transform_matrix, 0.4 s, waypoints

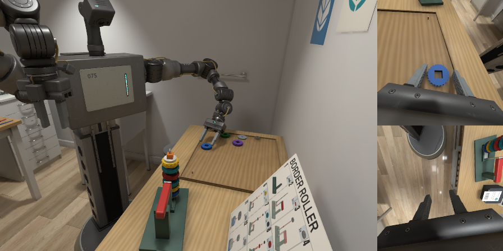R 360 -260 1153, 0 0 -100, 74 67 0, 45. L 352 387 866, 10 -73 -68, -99 -13 0, 62. Camera 992 -359 1377, -66 63 -40, 69 73 1
right matrix: -0.675 0.738 -0.001 0.360 0.738 0.675 0.002 -0.260 0.002 0.000 -1.000 1.153; gripper: 0.045
left matrix: 0.091 -0.991 0.096 0.352 -0.674 -0.132 -0.727 0.387 0.733 0.001 -0.680 0.866; gripper: 0.062

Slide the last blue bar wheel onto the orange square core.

left matrix: 0.091 -0.991 0.096 0.353 -0.674 -0.132 -0.726 0.386 0.733 0.001 -0.680 0.844
